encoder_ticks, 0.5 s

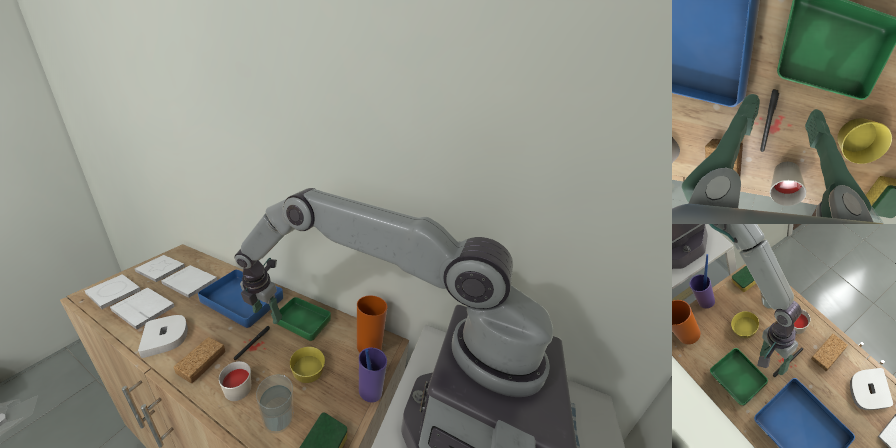R joints 1 79 58 -18 41 -77, 542 -52 88, 5 -20 -98, -100 0 -5, 60. Camera 48 381 659, 47 -77 -43, -85 -52 0
2057,2952,2704,1844,2516,1170,60

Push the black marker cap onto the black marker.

2056,2938,2720,1844,2518,1171,60
